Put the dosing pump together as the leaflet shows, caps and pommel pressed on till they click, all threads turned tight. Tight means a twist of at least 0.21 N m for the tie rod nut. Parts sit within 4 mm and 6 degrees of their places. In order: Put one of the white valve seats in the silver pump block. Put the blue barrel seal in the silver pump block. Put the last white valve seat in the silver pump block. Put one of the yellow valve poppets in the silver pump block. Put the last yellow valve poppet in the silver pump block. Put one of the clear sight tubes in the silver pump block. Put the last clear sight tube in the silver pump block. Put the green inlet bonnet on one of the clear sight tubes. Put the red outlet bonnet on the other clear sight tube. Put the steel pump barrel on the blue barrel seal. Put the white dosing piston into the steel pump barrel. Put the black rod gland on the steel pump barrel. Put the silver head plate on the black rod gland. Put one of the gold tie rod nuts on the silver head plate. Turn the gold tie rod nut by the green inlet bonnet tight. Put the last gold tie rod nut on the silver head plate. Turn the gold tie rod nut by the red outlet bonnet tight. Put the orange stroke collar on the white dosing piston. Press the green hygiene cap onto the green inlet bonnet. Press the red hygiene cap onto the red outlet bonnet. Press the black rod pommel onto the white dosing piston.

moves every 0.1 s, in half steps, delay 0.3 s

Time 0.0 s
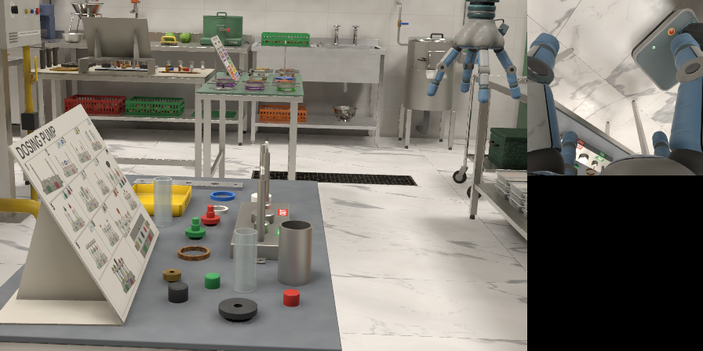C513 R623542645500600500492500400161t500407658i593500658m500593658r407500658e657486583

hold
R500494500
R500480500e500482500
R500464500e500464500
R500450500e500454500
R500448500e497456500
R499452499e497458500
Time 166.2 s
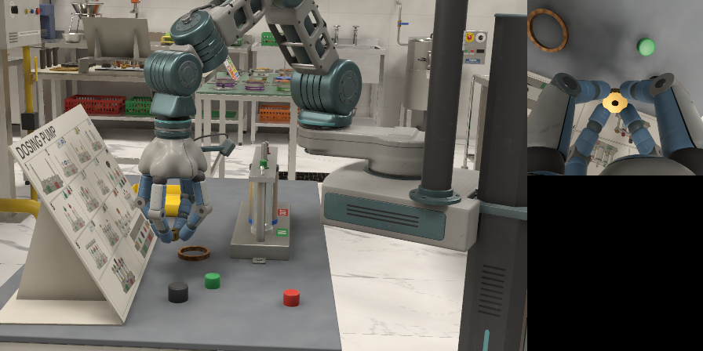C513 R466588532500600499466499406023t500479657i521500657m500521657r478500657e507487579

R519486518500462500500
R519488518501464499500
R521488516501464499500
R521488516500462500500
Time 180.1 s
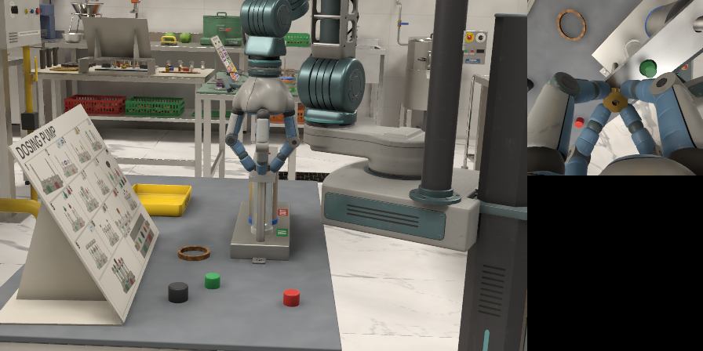C513 R503568564500600500597500476024t500479656i522500657m500522657r479500657e539471618

R500498500500612500500
R500500500499612501500
R500500500499612501500
R500498500500614500500
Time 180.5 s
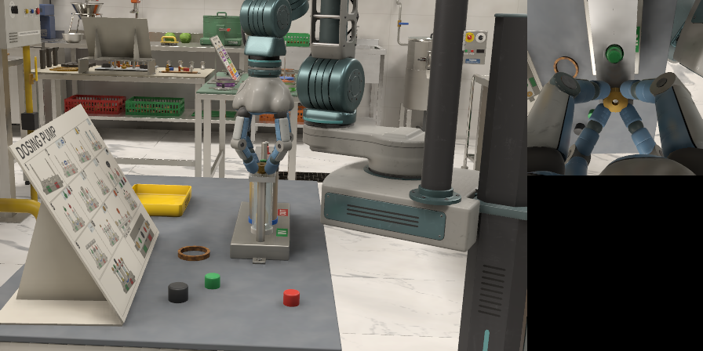C513 R503568564500600500547500412024t500479656i522500657m500522657r479500657e539471618

R500498500499614499500
R500498500499612499500
R500498500500612500500
R499498499500612500500
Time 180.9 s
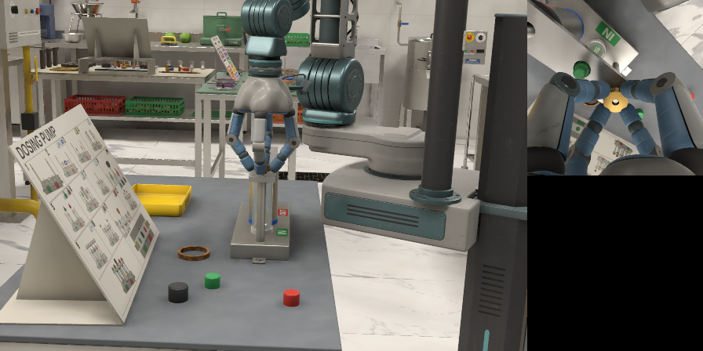C513 R503568564500600500466500406024t500479656i522500657m500522657r479500657e539471618

R499498499500614500500
R499498499500614500500
R499498499499612501500i483500491m500483492
R500498500499612501500
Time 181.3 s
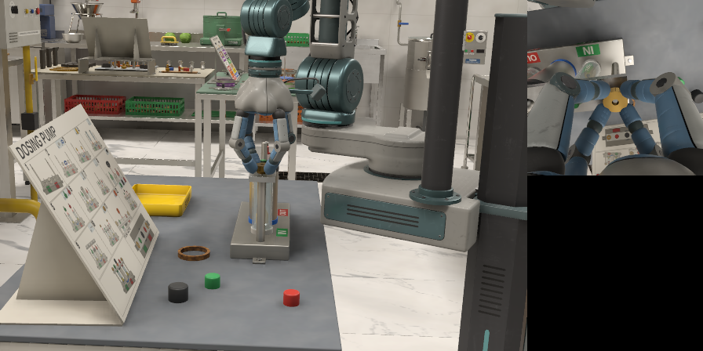C513 R503568564500600500408500462024t500478656i522500657m500521657r479500657e539471618

R500498500497614500500
R499498499499614499500
R499498499500612500500
R499498499500612500500
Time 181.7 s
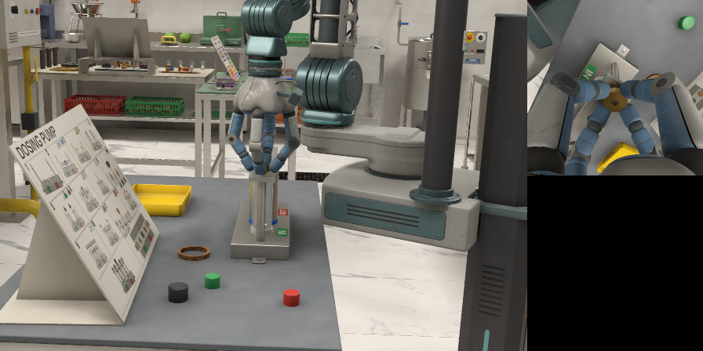C513 R503568564500600500410500543024t500479656i522500657m500522657r479500657e539471618

R500498500500612500500
R500498500499612501500e496498504
R500498500500606500500
R500498500499568501500
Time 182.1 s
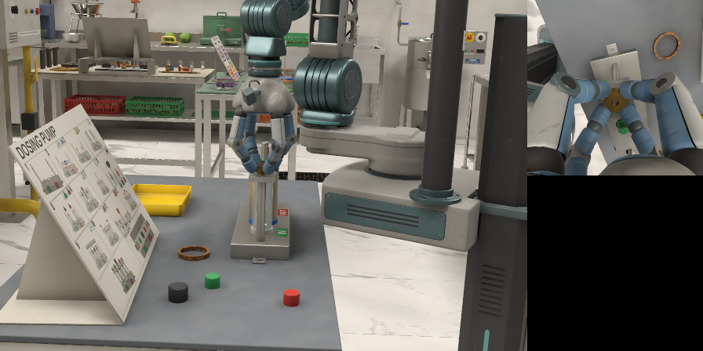C513 R503568564500600500471500596024t500479656i522500657m500522657r479500657e540471618

hold
hold
R500498500500500500500
hold
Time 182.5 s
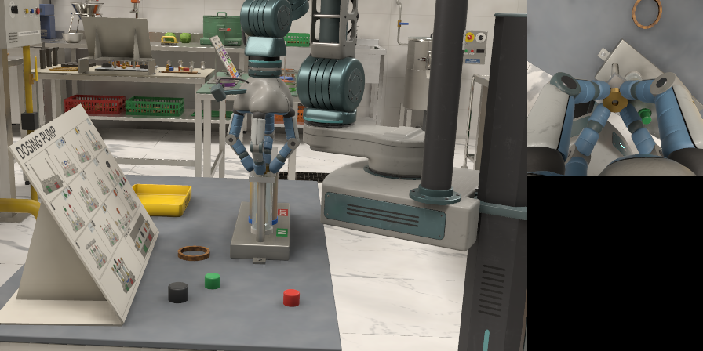C513 R503568564500600500521500598024t500479656i522500656m500522657r479500657e539471618

hold
Rt500507497i488500494m499487494r514500493
Rt500502499i496500498m500496498r505500498
Rt500499500i501500500m500501500r499500500
Rt500497500i503500500m500503500r497500500
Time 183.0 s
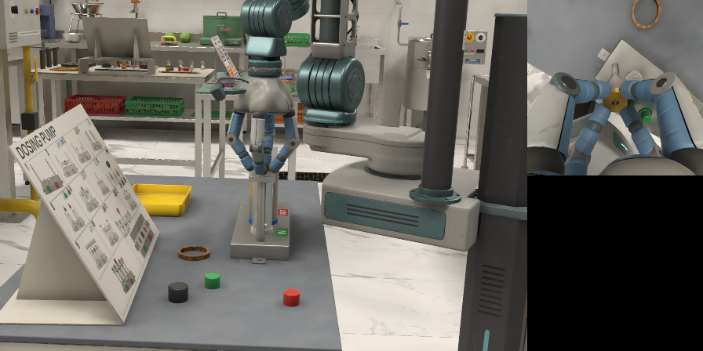C513 R503568564500600500521500598026t500478657i523500657m500523658r478500657e539471618

Rt500496500i504500500m500504500r496500500
hold
Rm500503500r496500500
Rt500498500i502500500
R500500500500492500500m500502500
R500500500500454500500t500498501
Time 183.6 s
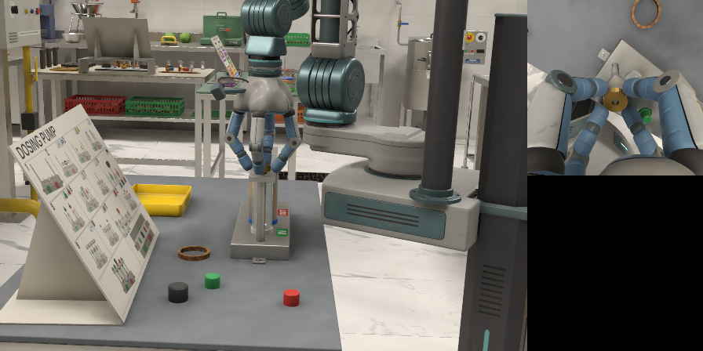C513 R503568564500600500521500598033t500474657i526500657m500526658r474500657e539471618

R500500500500412500500i501500501
R500500500500390500500
R500500500500388500500
R500500500500388500500
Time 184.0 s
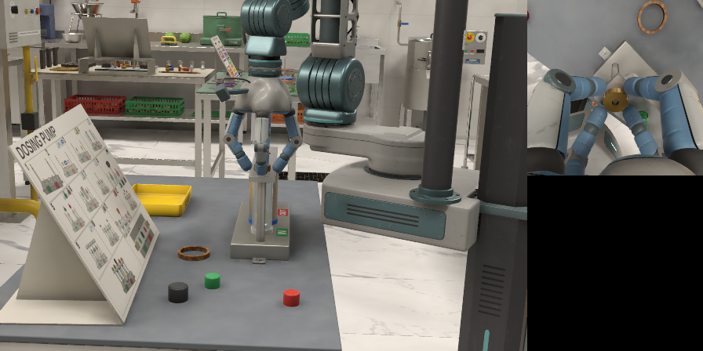C513 R503568564500600500488500599038t500472657i528500657m500528658r472500657e539471618

R500500500500388500500
R500500500500386500500
R500500500500386500500
R500500500501388501500
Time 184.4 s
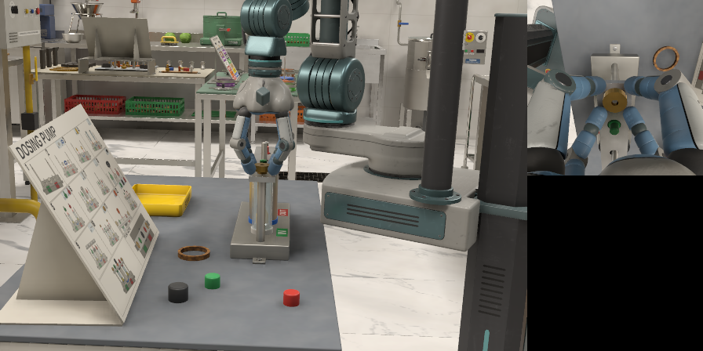C513 R503568564500600500419500558038t500471658i528500658m500528658r472500657e539471618

R500500500501388501500
R500500500500388500500
R500500500501388499500
R500498500501388501500
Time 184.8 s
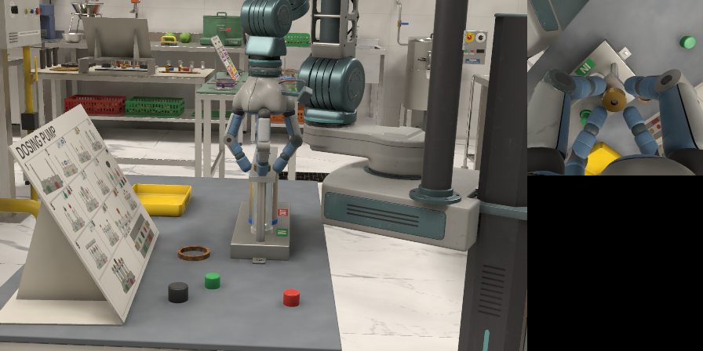C513 R503568564499600500402499478038t500471658i528500658m500528658r472500657e539471618

R500498500501388501500
R501500501500388500500
R500500500500388500500
R500500500501386501500
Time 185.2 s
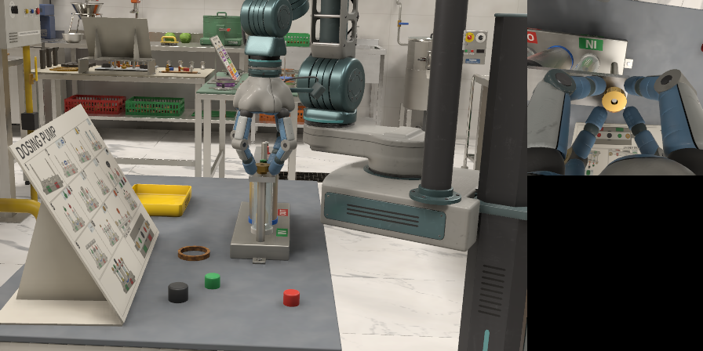C513 R503568564499600500450499413038t500471658i528500658m500528658r472500657e539471618

R500500500501386501500
R500500500500388500500
R500500500500388500500
R500500500501388501500
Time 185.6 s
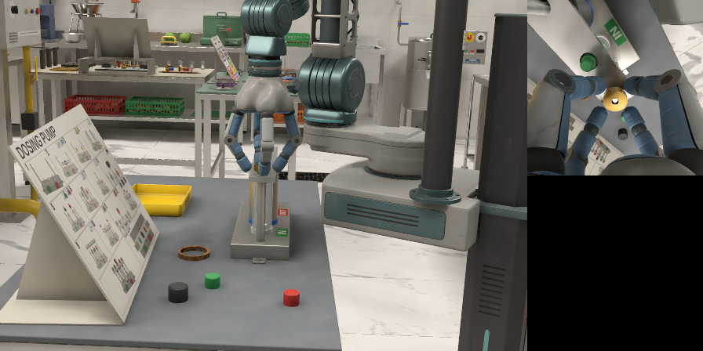C513 R503568564500600500531500405038t500471658i528500658m500528658r472500657e539471618

R500500500501388501500
R500500500500388500500
R500500500500388500500
R500500500501388501500
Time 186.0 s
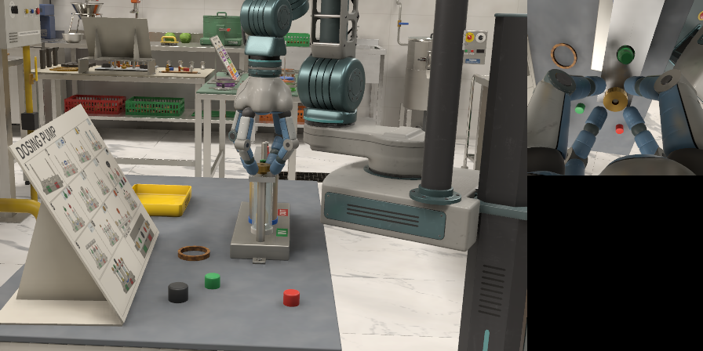C513 R503568564500600500591500459038t500471658i528500658m500528658r472500657e539471618

R500500500501394501500
R500500500500432500500
hold
hold
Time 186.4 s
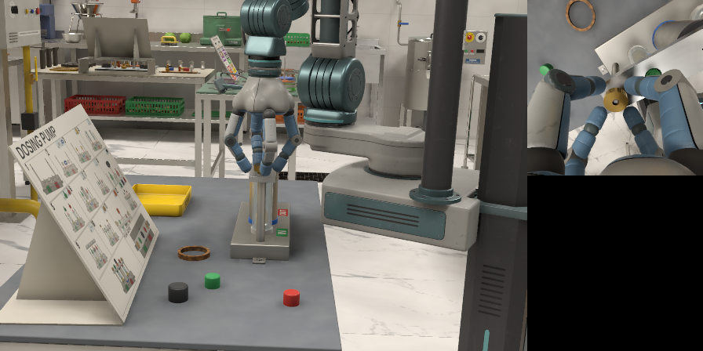C513 R503568564500600500596500530038t500471658i528500658m500528658r472500657e539471618

hold
Rt500506500i494500500m500495500r505500500
hold
Rt500506500i494500500m500495500r505500500
Rt500506500i494500500m500495500r505500500
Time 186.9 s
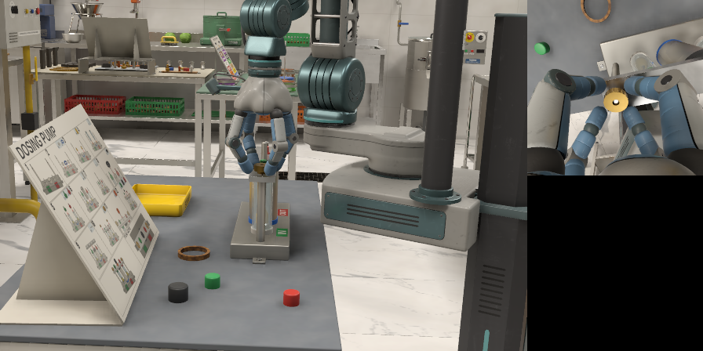C513 R503568564500600500588500548036t500472658i528500658m500528658r472500657e539471618

Rt500506500i499500500m500499500r505500500
R500502500t500503499i495500498m500496498r504500499
R501502501t500507496i488500494m500488494r510500495
Rt500511493i481500490m500481490r516500491
R501500501500524500500t500510494i483500491m500483492
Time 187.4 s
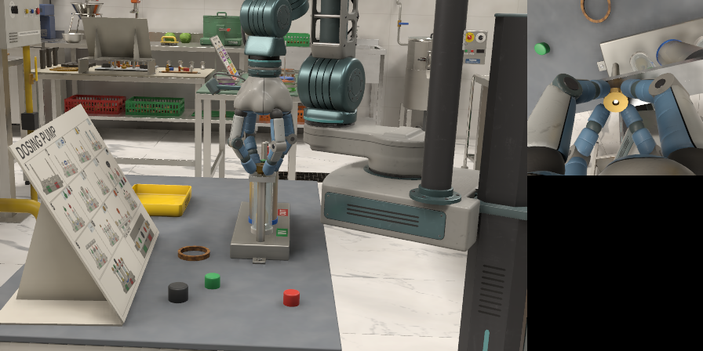C513 R503568564500600500588500548027t500479659i523500659m500524658r477500658e539471618

R501500501500568500500t500511495i482500491m500482492r517500492
R501500501500602500500t500511495i481500491r517500492
R500498500500612500500m500482491r517500491
R501498499500612500500
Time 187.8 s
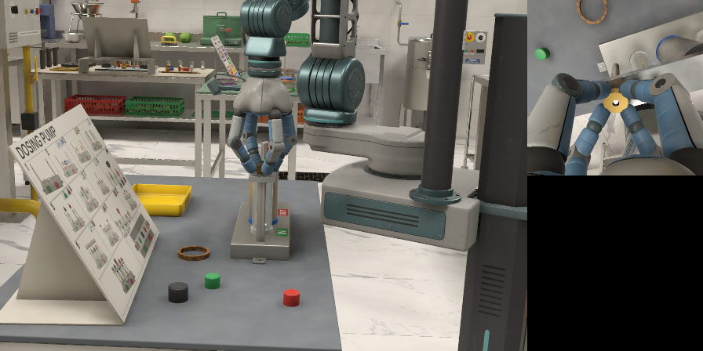C513 R503568564500600500596500527024t500479657i522500657m500523657r478500657e539471618

R501500499500612500500
R501498499500614500500
R501498499500614500500
R501498499499612501500
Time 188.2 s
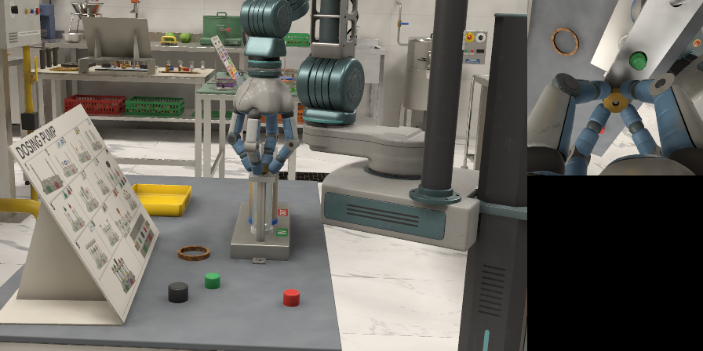C513 R503568564500600500585500447024t500479657i522500657m500522657r479500657e539471618

R501498499499612501500
R500498497499612499500
R499498499499612499500
R499498499500612500500
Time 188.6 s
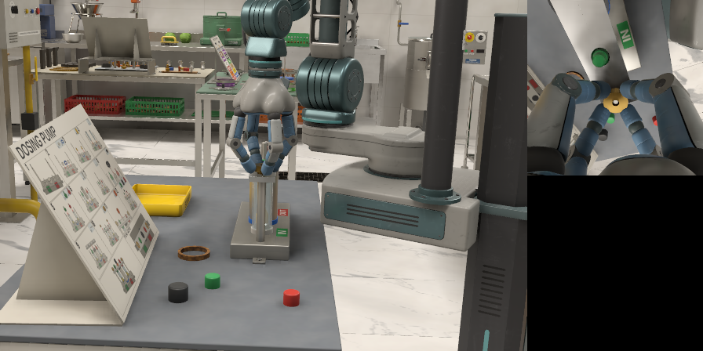C513 R503568564499600500518500402024t500479657i521500657m500522657r478500657e539471618

R499498499499614501500
R499498499499614501500
R499498499499614501500
R499498499499612499500
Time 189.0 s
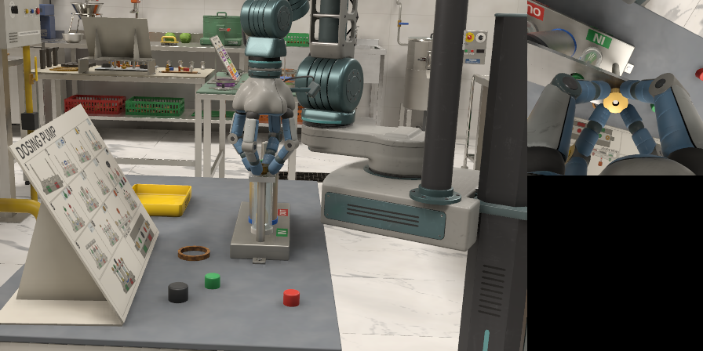C513 R503568564500600500439500421024t500479657i522500657m500522657r478500657e539471618

R499498499499612499500
R499498499500614500500
R499498499500614500500
R497498500499612501500
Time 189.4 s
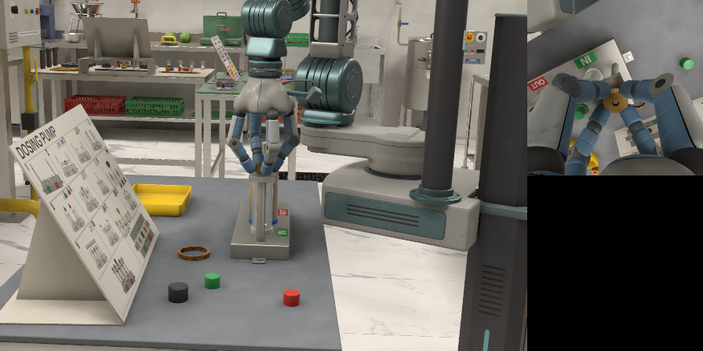C513 R503568564500600500400500491024t500479657i521500657m500522657r478500657e539471618

R497498500499612501500
R497498500500614500500e496500504
R499498501500614500500
R499498501499614501500
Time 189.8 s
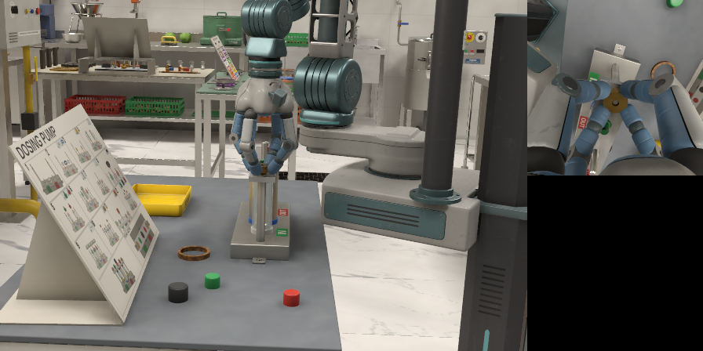C513 R503569564500600500427500568024t500479657i521500657m500522657r478500657e540471618

R499498501500612500500
R499498501500588500500
R500498500500544500500
hold
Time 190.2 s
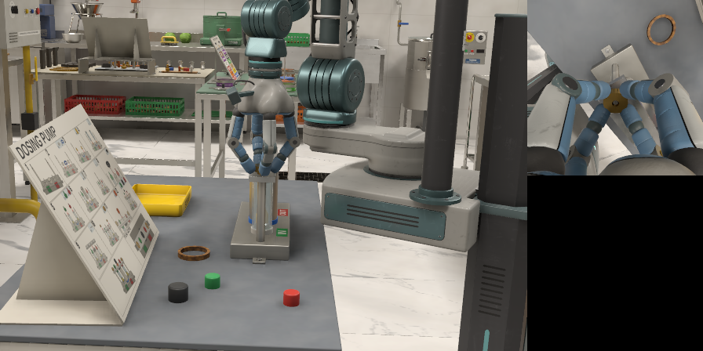C513 R503569564500600500501500600024t500479657i521500658m500523657r478500657e539471618

Rt500509496i484500492m500485493r515500493
Rt500507497i487500494m500488495r513500494
Rt500504498i493500497m500494497r506500497
Rt500501500i499500500m500499500r501500500
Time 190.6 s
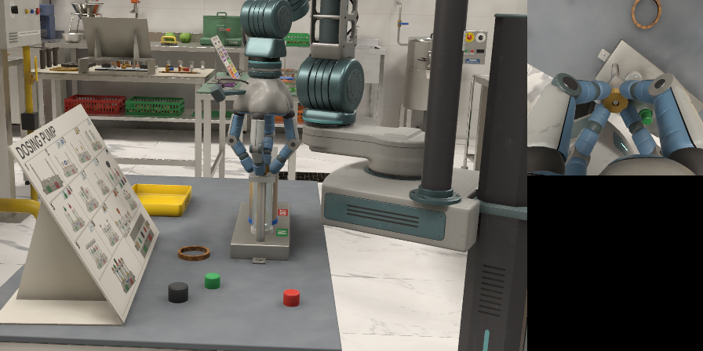C513 R503569564500600500521500598025t500479657i521500658m500523657r478500657e539471618

Rt500498500i502500500m500502500r498500500
Rt500496500i504500500m500504500r496500500
Rt500494499i506500499m500505499r494500499
Rt500494500m500505500r495500500
Rt500496500m500502500r498500500
hold
R501500501500476500500
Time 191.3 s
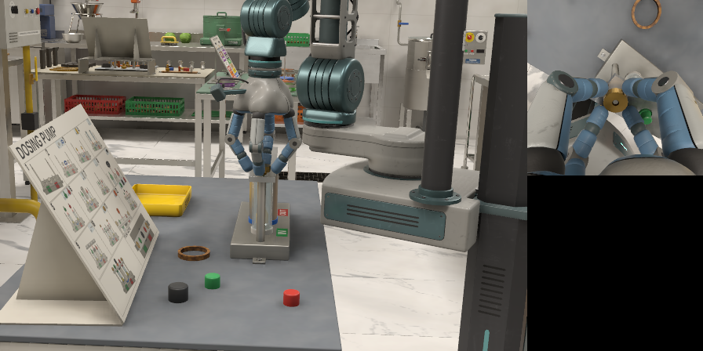C513 R503568564500600500521500598036t500473657i527500657m500528657r472500657e539471618

R501500501500432500500
R500500500500400500500
R500500500500388500500
R500500500500386500500
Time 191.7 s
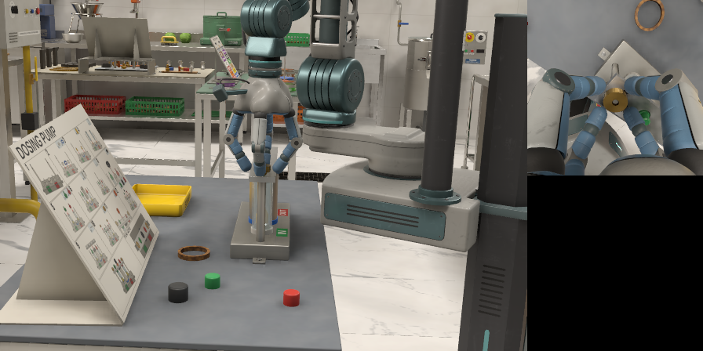C513 R503568564500600500498500600039t500471657i529500657m500529657r472500657e539471618

R499500501500388500500
R499500501500388500500
R500498500500388500500
R500498500500388500500
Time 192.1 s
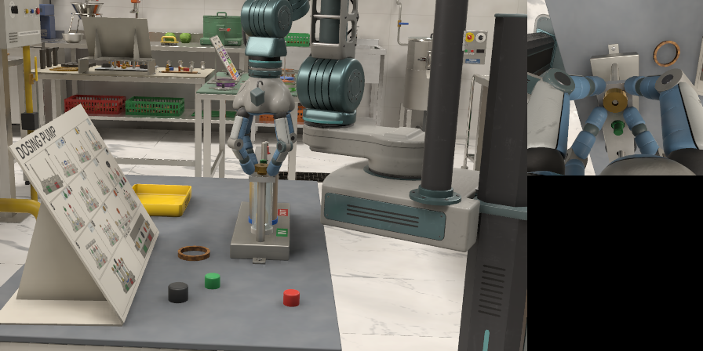C513 R503568564500600500425500566039t500471657i529500657m500529657r472500657e539471618

R500500500501388501500
R500500500501386501500
R500500500500386500500
R500500500501388499500
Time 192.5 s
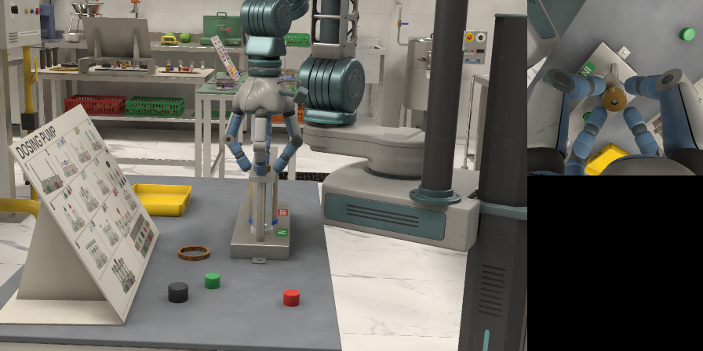C513 R503568564500600500401499489039t500471657i529500657m500529657r472500657e539471618

R500500500501388501500
R501500499501388501500
R500500500500388500500
R500500500500388500500
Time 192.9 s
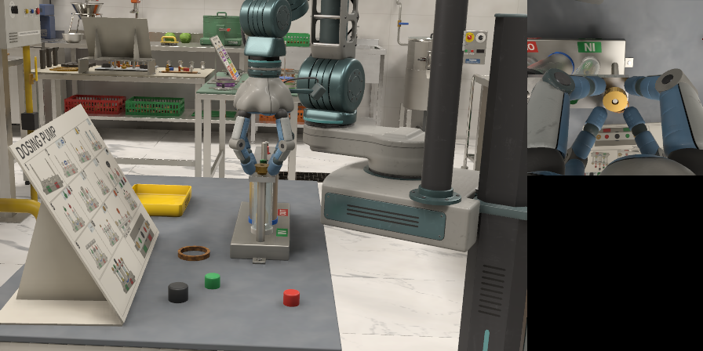C513 R503568564500600500442500419039t500471657i529500657m500529657r472500657e539471618

R500500500500388500500
R500500500501386501500
R500500500501386501500
R500500500500388500500
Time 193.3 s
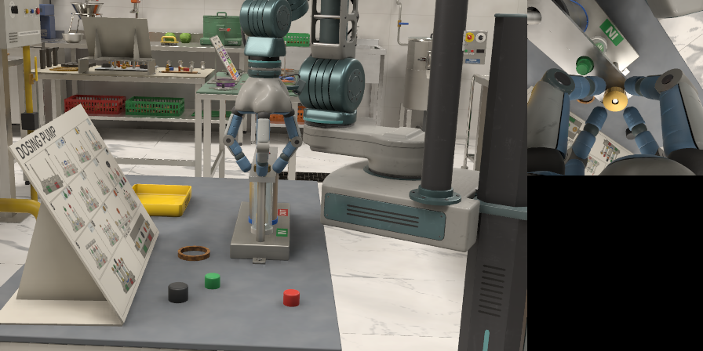C513 R503568564500600499521499402039t500471657i529500657m500529657r472500657e539471618

R500498500500388500500
R500498500501388501500
R500500500501388501500
R500500500500388500500
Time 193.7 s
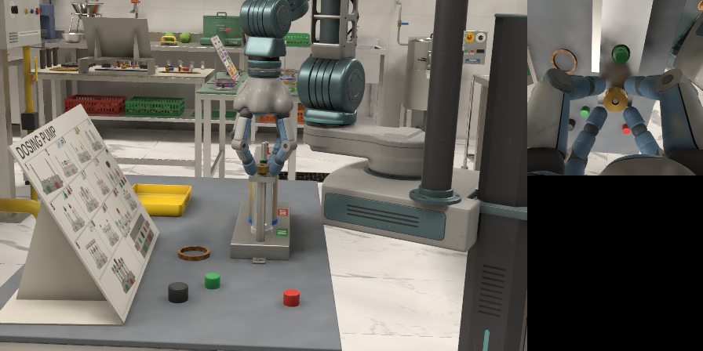C513 R503568564500600500587500450039t500471657i529500657m500529657r472500657e539471618

R500500500500388500500
R501500501500412500500
R500502500500456500500
R500502500
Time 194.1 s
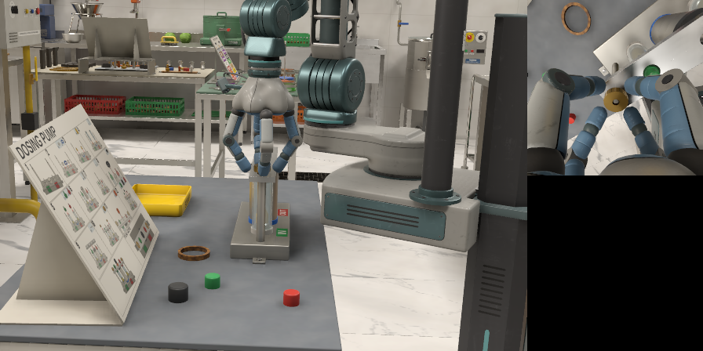C513 R503568564500600500595500530039t500471657i529500657m500529657r472500657e539471618

hold
Rt500504500i496500500m500496500r504500500
hold
Rt500504500i496500500m500495500r504500500
Rt500504500i496500500m500495500r504500500
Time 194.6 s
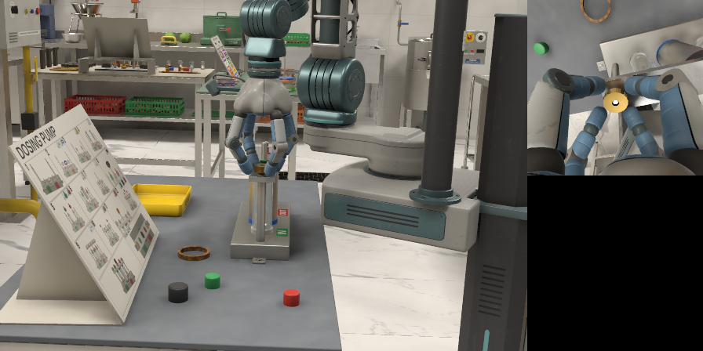C513 R503569564500600500588500548039t500471657i529500657m500529657r472500657e539471618

Rt500504500i496500500m500495500r504500500
Rt500504500i496500500m500495500r504500500
Rt500499500i499500500m500499500r499500500
Rt500504498i493500497m500492496r506500497
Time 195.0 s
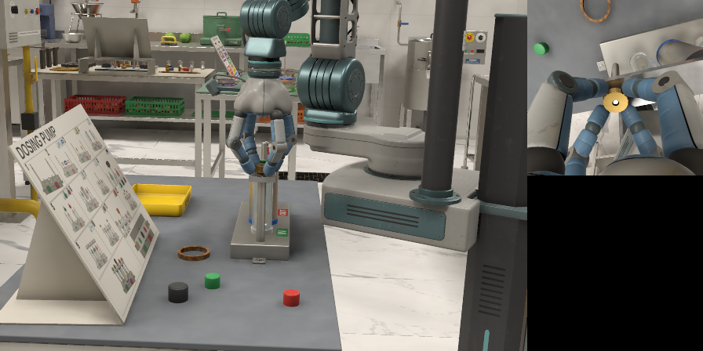C513 R503569564500600500588500548029t500476657i524500657m500524657r476500657e539471618

Rt500508496i486500494m500486493r513500494
Rt500512494i482500491m500481490r518500491
R500500500500506500500
R500500500500546500500t500510495
R500498500500588500500
R500498500500608500500
